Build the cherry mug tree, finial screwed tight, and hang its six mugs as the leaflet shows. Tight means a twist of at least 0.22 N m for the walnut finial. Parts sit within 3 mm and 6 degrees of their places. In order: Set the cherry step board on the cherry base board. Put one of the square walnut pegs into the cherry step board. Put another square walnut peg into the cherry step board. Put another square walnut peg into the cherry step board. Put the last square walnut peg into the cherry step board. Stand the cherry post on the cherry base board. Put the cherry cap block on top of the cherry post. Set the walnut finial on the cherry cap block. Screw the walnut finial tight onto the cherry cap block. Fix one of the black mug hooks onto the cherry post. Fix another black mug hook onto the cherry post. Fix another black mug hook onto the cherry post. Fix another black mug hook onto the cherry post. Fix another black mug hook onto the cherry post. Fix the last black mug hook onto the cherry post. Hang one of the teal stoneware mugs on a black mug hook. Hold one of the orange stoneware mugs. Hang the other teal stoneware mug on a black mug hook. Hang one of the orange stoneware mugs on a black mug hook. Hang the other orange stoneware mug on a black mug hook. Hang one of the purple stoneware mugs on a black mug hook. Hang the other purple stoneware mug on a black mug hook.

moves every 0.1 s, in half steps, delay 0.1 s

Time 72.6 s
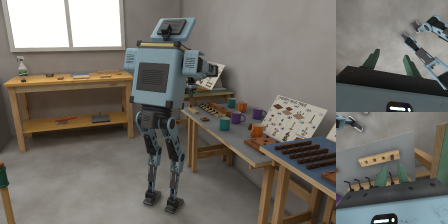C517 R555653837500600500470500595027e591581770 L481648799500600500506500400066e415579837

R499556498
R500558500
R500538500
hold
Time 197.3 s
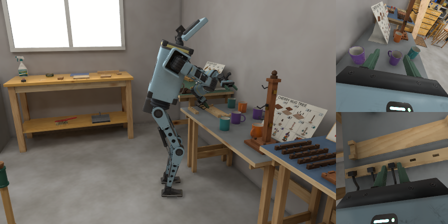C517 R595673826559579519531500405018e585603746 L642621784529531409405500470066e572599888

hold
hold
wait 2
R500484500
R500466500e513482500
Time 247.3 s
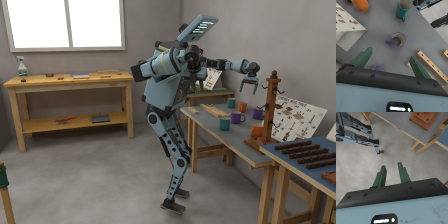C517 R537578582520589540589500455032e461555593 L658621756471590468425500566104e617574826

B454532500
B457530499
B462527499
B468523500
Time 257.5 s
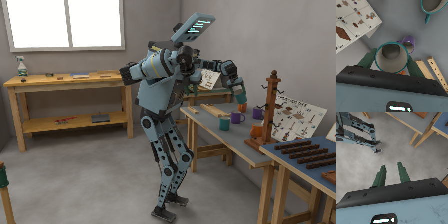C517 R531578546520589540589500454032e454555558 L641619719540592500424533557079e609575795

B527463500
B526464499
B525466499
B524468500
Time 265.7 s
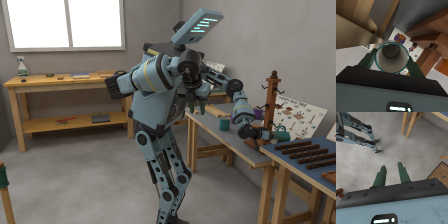C517 R528578479520589540589500455032e452555491 L661653593593528524469529591079e605589639

hold
hold
hold
L497492512499502498500
L495488527
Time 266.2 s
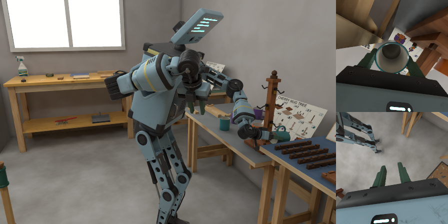C517 R528578479520589540589500455032e452555491 L661652594593527523469529591079e606588641

L493492532
L492500530
L492508526
L493512523
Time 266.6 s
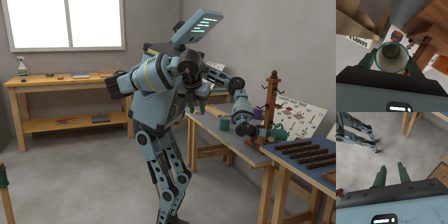C517 R528578479520589540589500455032e452555491 L659652600594527522470529591079e609587646

L492516521
L493516519
L495516513
L498512510
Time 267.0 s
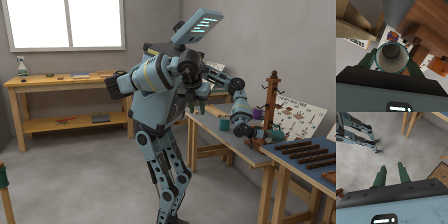C517 R528578479520589540589500455032e452555491 L658656604593527523470529591079e609589648

hold
L498502501
hold
hold
L498502501500500500510
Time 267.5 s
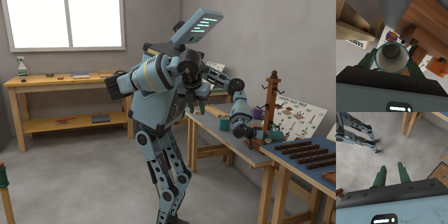C517 R528578479520589540589500455032e452555491 L658657605594527523470529591079e609589648

hold
hold
hold
hold
hold
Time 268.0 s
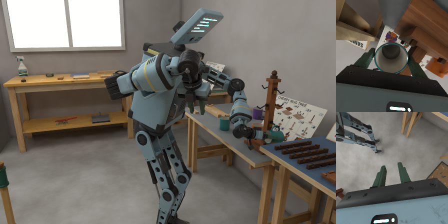C517 R528578479520589540589500455032e452555491 L658657605594527523470529591089e609590648

L487494495
L467488491
L449484486
L440482491
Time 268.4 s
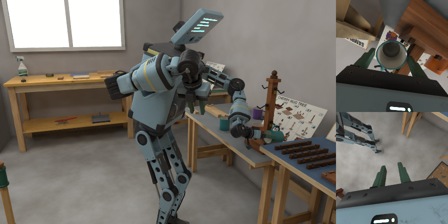C517 R528578479520589540589500455032e452555491 L651655603594527523470529591089e609589647

L454482515e508486507
L474484548e521480530
L481484582
L475482607
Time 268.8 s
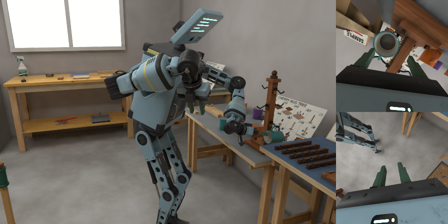C517 R528578479520589540589500455032e452555491 L643651613594527522470529591089e613586654

L475476616
L478476617e525472581
L485476618e523456567
L492478619e519448559
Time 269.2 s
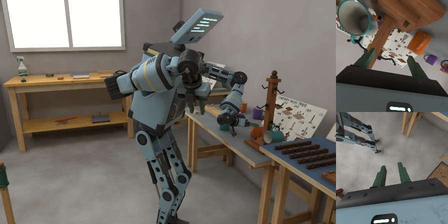C517 R528578479521589540589500455032e452555491 L638646638594527522470530591089e619578671

L501478619e513458580
L510478619e503478623
L517480620e486490657
L522478618e464492672
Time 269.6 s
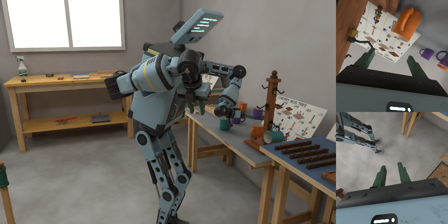C517 R528578479520589540589500455032e452555491 L640642664594527522470530591089e619572697

L528478615500500500500e442488673
L528480611e422488663
L524482588e423492627
L517484565e436494585
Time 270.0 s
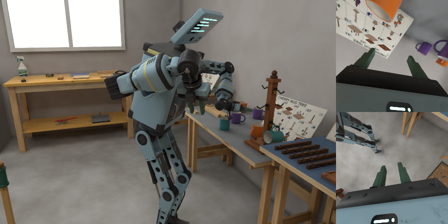C517 R528578479521589540589500455032e451555491 L646637687594527522470530591089e605570730

L509494533e464498546
L504496509
hold
hold
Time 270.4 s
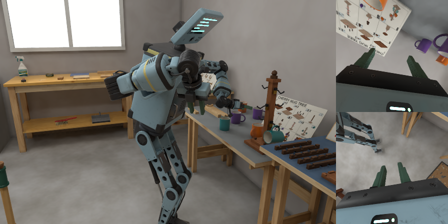C517 R528578479520589540589500455032e452555491 L647636692594527522470529591089e600570736

hold
B502504504
B504510510
B507517517
B509523524
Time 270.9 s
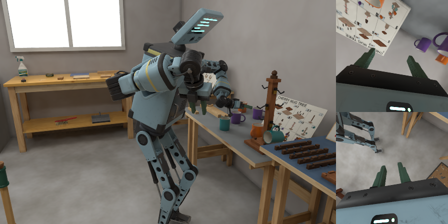C517 R533578481520589541590500456032e459555492 L648635696593527524468529590089e600570742

B511528529
L501502502 B513531533
B514533535
B514534536
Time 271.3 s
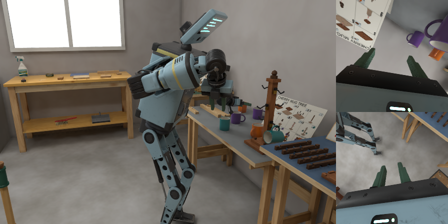C517 R557578494516589542594500465032e483555498 L651636719591527533460529587089e599570761

B513533535
B512531532
B511527529
B509522524
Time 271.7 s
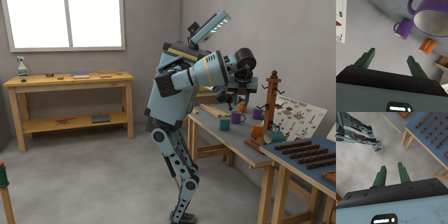C517 R582578511511589543597500475032e507555507 L653636744587527542451529582089e597570780

B507517518
B505510511
hold
hold
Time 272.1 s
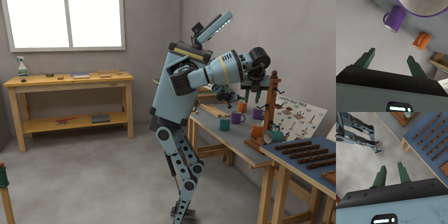C517 R594578520509589544598500480032e516555511 L652636756584527546447530580089e595570787

hold
hold
hold
hold
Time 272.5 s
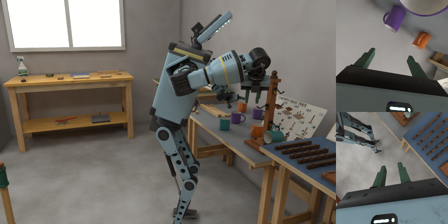C517 R593578519509589544598500479032e516555510 L652636755585527546447529580089e595570786

hold
hold
hold
hold
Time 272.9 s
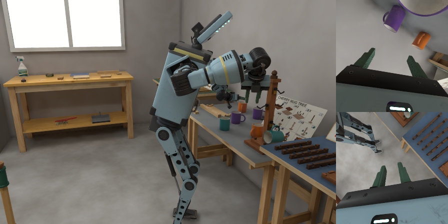C517 R593578519509589544598500479032e516555510 L652636755585527546447529580089e595570786

R507508525500500500540
R516516552500500500540
R524524579500500500540
R530532601500500500540
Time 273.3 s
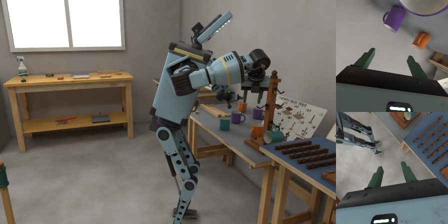C517 R596582530509589544598500479065e517555510 L652636755585527546447529580089e595570786

R531536609500500500539
R531538609
R531542609500506500500
R533544608499512498500e544486499
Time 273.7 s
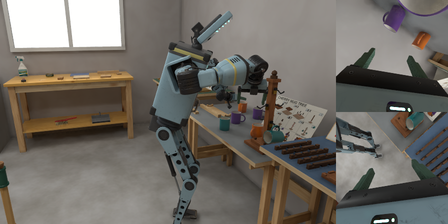C517 R603590554510590543597500478104e524554510 L652636755585527546447529580089e595570786

R534546605496524497500
R535548603492536497500
R535550603492542497500
R536550600493544494500
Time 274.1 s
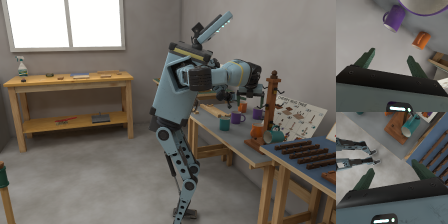C517 R611601576520592534589497455104e537551511 L652636755585527546447529580089e595570786

R536548596495544494500e599480526
R534548595497542493500
R535548594496542491500e621510549
R537550597498544490500e629530563
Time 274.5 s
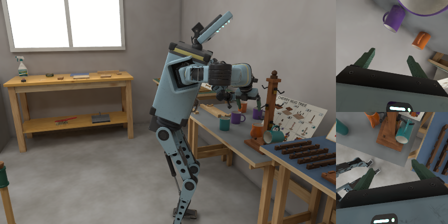C517 R618612597534592521571490430104e561549519 L652636755585527546447529580089e595570786

R538552599501544488500e630536583
R538552599502544486500e623542597
R538548599503544483500e613550613
R538550599503544483500e597560622
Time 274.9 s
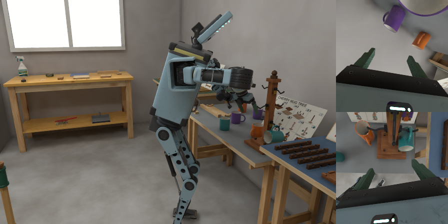C517 R626623619548587509543486411104e588558540 L652636755584527546447529580089e595570786

R538552599505544482500e580568628
R539552601508542479500e562570632
R538552599508540479500e545572633
R538548599509540476500e528570635
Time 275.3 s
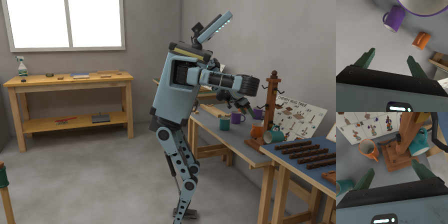C517 R634635641560580496511487402104e603573568 L652636755584527546447529580089e595570786

R536552600510538475500e513570635
R536552600510538475500e497566634
R537550589510534475500e485558622
R538546575509528478500e477548606
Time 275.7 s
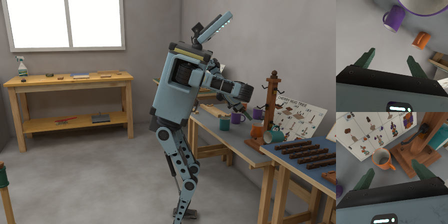C517 R642646663571569483482495402104e603587597 L652636755585527546447529580089e595570786

R538544544507518486500e478534570
R539538513503508492500
R530524497
R514510496
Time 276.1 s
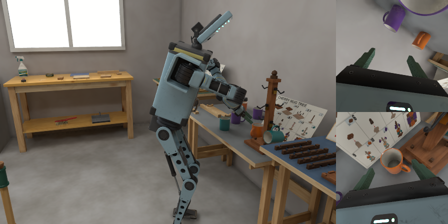C517 R649654668574564479473500404104e599593607 L652636755585527546447529580089e595569786

hold
hold
hold
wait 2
R515512495
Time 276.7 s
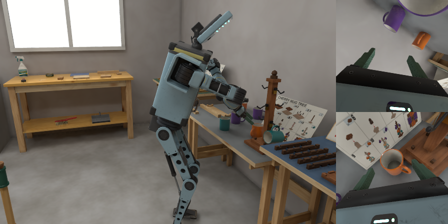C517 R650654668574564479473500404104e599593607 L652636755585527546447529580089e595569786

R530526493
R533532491500498500500
R533528491
R533528491
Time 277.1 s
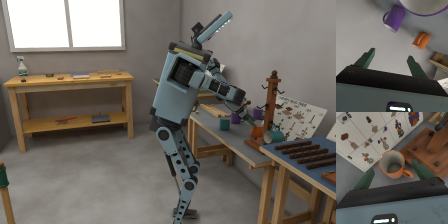C517 R656659667574564480474500403104e598595608 L652636755585527546447529580089e595570786

R532528492
R523520493
R514512496
hold
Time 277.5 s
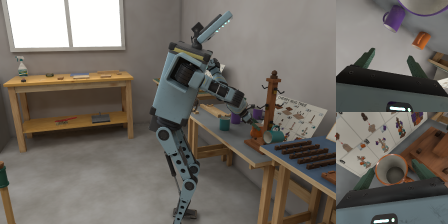C517 R662664665574564480474500403104e597597609 L652636755585527546447529580089e595569786

R502502499
R500500500500498500460e504492500
R500500500500500500460e504492500
R500500500500500500460
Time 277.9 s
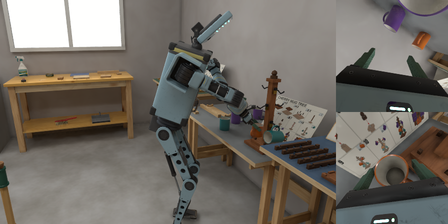C517 R662664665574564481475500403096e597596610 L652636755585527546447529580089e595570786

R500500500500500500460
R502498499500500500460
R502498499500500500490
R500498500500500500490
